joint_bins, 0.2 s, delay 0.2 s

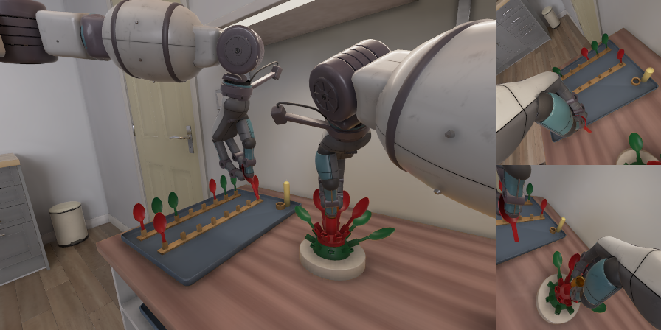R joints 95 26 -64 101 47 -79 41, 784 51 128, 0 0 -100, 91 42 0, 17, tips 22 39 153, 34 76 154, 9 76 154. L joints 139 45 -112 103 91 -94 149, 729 234 185, 5 -32 -95, 4 -95 32, 0, tips 22 -50 152, 34 -62 155, 8 -63 153. Torso joints 414. Base. Camera 348 -147 323, 70 68 -23, 68 -73 -7

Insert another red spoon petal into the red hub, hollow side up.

128 128 128 128 128 128 128 4 128 128 128 128 128 128 128 128 128 120 121 131 120 129 140 129 0 128 128 128 128 128 128 128 128 128 128 128 128 128
